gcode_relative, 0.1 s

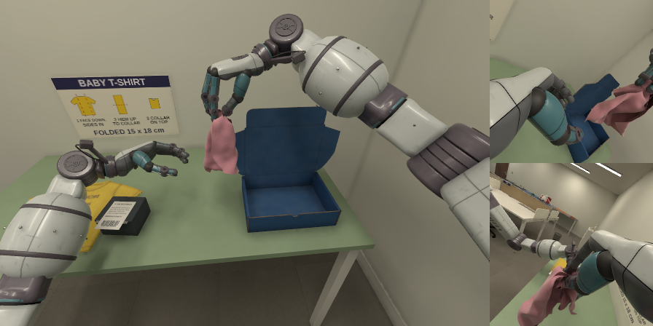R 757 16 1171, -16 35 -92, -14 92 37, 0, tips 21 47 153, 32 65 155, 4 62 155. L 783 152 1006, -25 -93 -26, -96 26 -3, 59, tips 22 -19 153, 30 -98 155, 6 -98 155. Base. Head -5 35. Camera 232 -8 1381, 82 -7 -57, -9 -100 0

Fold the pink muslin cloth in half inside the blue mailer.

T1 G91 G1 X0.0 Y0.0 Z0.0 A0.0 B0.0 C0.0 S0.3
T2 G91 G1 X0.8 Y-4.9 Z1.8 A-0.6 B0.5 C-1.3 S59.3
